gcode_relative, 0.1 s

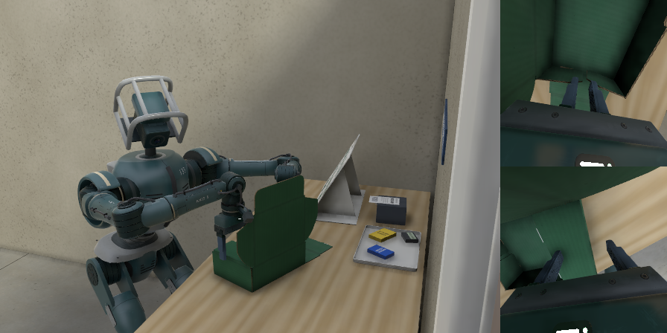R 445 -12 104, 2 0 -100, -1 -100 0, 81. L 446 222 78, 2 -2 -100, -100 -1 -2, 21. Base. Camera 1428 -951 768, -67 69 -28, 72 70 -1

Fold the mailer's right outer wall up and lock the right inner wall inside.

T1 G91 G1 X-0.1 Y2.0 Z-5.4 A-0.1 B-1.4 C0.0 S78.2
T2 G91 G1 X0.0 Y0.0 Z0.0 A0.0 B0.0 C0.0 S23.6
